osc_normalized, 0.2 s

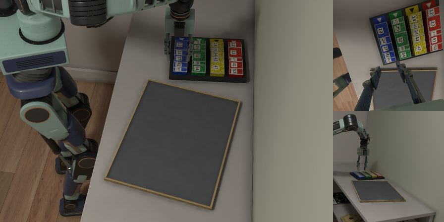R 466 -138 115, 0 0 -100, 95 -30 0, 53. Base. Camera 113 -1249 1288, 17 59 -79, 97 -25 2

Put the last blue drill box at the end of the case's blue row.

[-0.186, 0.059, 0.198, 0.005, 0.003, -0.001, -0.35, 0.000, 0.000, 0.000]
